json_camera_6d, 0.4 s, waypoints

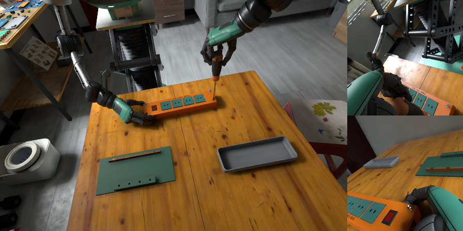R -103 -17 725, 83 6 55, 37 69 -62, 68, tips 15 7 124, 23 90 125, 7 89 125, -10 43 56, -22 42 51. L 142 -176 573, 7 65 76, 92 25 -30, 24, tips 14 -27 124, 23 -65 125, 6 -67 126, -10 -43 56, -21 -38 54. Base. Camera 1237, -10 -64 -77
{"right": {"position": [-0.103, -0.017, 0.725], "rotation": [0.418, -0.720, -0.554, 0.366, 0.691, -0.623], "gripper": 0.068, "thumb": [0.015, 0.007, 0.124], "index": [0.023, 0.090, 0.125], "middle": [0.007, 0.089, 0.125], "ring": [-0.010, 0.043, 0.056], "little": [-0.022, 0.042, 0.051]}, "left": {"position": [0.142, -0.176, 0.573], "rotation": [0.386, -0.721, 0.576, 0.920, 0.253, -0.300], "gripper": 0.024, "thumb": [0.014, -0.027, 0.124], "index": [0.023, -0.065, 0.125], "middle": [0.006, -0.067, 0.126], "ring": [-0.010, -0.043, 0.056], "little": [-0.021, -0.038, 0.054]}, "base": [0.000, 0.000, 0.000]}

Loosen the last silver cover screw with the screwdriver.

{"right": {"position": [-0.103, -0.018, 0.725], "rotation": [0.418, -0.720, -0.554, 0.367, 0.691, -0.622], "gripper": 0.053, "thumb": [0.018, 0.036, 0.121], "index": [0.023, 0.074, 0.125], "middle": [0.006, 0.072, 0.122], "ring": [-0.010, 0.042, 0.056], "little": [-0.021, 0.041, 0.051]}, "left": {"position": [0.139, -0.173, 0.574], "rotation": [-0.465, -0.628, 0.624, 0.880, -0.404, 0.250], "gripper": 0.009, "thumb": [0.017, -0.054, 0.115], "index": [0.022, -0.054, 0.121], "middle": [0.006, -0.052, 0.120], "ring": [-0.011, -0.043, 0.055], "little": [-0.020, -0.038, 0.054]}, "base": [0.000, 0.000, 0.000]}
